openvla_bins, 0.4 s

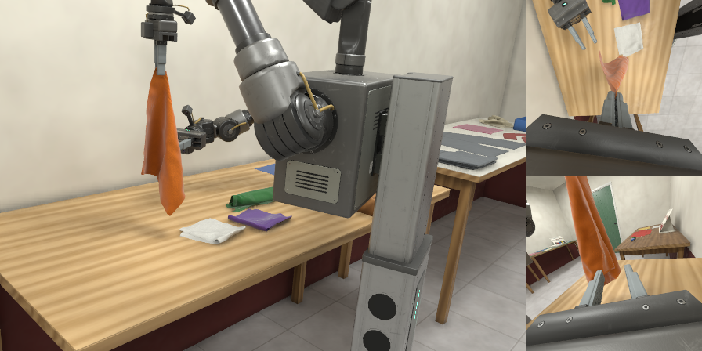R -268 -87 1403, -33 28 -90, -94 -16 30, 37. L -259 -265 1214, -7 96 28, 51 27 -82, 2. Base. Camera 1346, 7 -96 -28

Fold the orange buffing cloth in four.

129 129 128 128 125 127 85 126 127 129 127 145 133 12 128 128 128
